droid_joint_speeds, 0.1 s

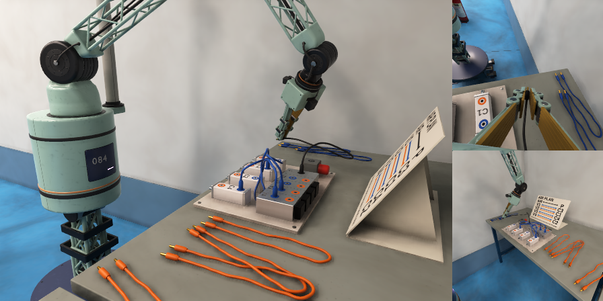R joints -21 51 93 34 60 19, 664 423 921, -45 34 -83, 39 91 16, 11. Torso joints 155. Base. Camera 1077 -735 1208, -48 83 -29, 87 50 0

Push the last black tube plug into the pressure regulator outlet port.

[-0.07, -0.37, 0.47, 0.04, -0.79, -0.25, 1.00, 0.000, 0.000, 0.000, 0.00]
